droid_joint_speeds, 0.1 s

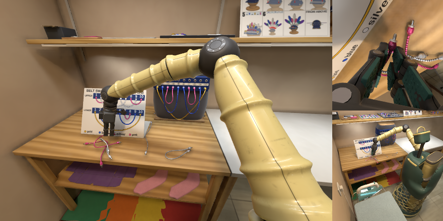R joints 128 4 57 90 -40 -54 143, 702 227 873, -2 25 -97, -99 -15 -2, 11. Torso joints 413. Head -9 28. Camera 141 -14 1289, 87 -14 -47, -16 -99 0

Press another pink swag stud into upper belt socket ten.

[0.26, 0.11, 0.21, 0.00, -0.31, -0.50, -1.02, 1.00, 0.003, 0.00, 0.00]
